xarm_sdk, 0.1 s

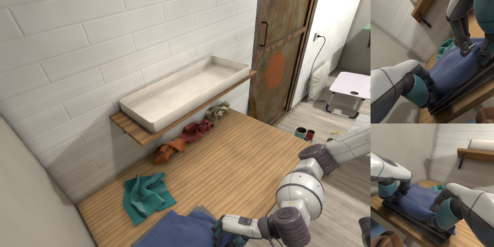R 850 237 65, 42 24 -88, 86 -40 31, 4, tips 20 43 154, 29 67 155, 6 69 155. L 942 364 68, 42 8 -90, -78 54 -31, 5, tips 22 -49 151, 30 -74 154, 6 -74 154. Base. Camera 825 540 844, 23 -76 -61, -97 -20 -11
right.set_servo_cartesian([850.0, 236.7, 64.6, 160.7, -22.0, 72.8])
right.set_gripper_position(32)
right.move_thumb(20.1, 43.0, 153.8)
right.move_index(29.4, 67.3, 155.4)
right.move_middle(5.9, 68.5, 154.8)
left.set_servo_cartesian([942.5, 363.9, 68.2, -161.0, 17.0, -118.9])
left.set_gripper_position(34)
left.move_thumb(21.7, -48.5, 151.3)
left.move_index(30.1, -73.5, 154.0)
left.move_middle(5.7, -73.9, 153.6)
base.move(0.0, 0.0, 0.0)

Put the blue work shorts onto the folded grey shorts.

right.set_servo_cartesian([845.4, 239.1, 66.2, 161.0, -22.0, 72.7])
right.set_gripper_position(50)
right.move_thumb(21.1, 46.2, 153.3)
right.move_index(29.8, 72.3, 154.8)
right.move_middle(5.9, 70.7, 154.5)
left.set_servo_cartesian([939.4, 366.6, 70.2, -161.1, 16.9, -118.9])
left.set_gripper_position(148)
left.move_thumb(21.7, -36.8, 153.4)
left.move_index(29.6, -78.1, 155.0)
left.move_middle(5.7, -78.2, 154.7)
